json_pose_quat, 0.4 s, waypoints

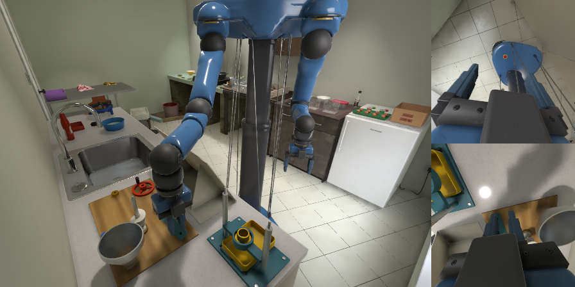R 702 -196 155, 2 2 -100, 73 -69 0, 22. L 226 205 77, 10 0 -99, 0 -100 0, 94. Base. Camera 1078 6 634, -87 -19 -46, -21 98 -2
{"right": {"position": [0.702, -0.196, 0.155], "rotation": [0.004, -0.919, -0.395, -0.012], "gripper": 0.022}, "left": {"position": [0.226, 0.205, 0.077], "rotation": [0.002, 0.999, 0.000, 0.050], "gripper": 0.094}, "base": [0.000, 0.000, 0.000]}

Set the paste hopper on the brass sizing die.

{"right": {"position": [0.721, -0.253, 0.160], "rotation": [0.013, -0.977, -0.197, -0.075]}}
